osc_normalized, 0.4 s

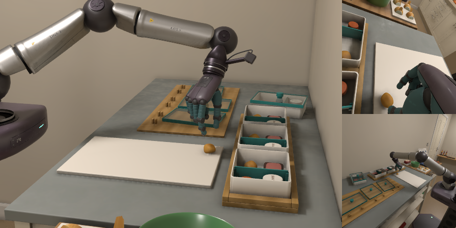R 640 100 931, 13 3 -99, -49 -86 -9, 23, tips 15 21 125, 15 73 126, 7 44 74, -10 40 66, -21 39 59. Base. Camera 792 -1044 1322, -21 93 -30, 98 22 0

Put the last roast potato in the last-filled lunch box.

[0.000, 0.004, -0.054, 0.000, 0.000, 0.000, 0.53, 0.000, 0.000, 0.000, 0.000, 0.000, 0.000, 0.000, 0.000, 0.000, 0.000, 0.000, 0.000, 0.000, 0.000, 0.000, 0.000, 0.000, 0.000]
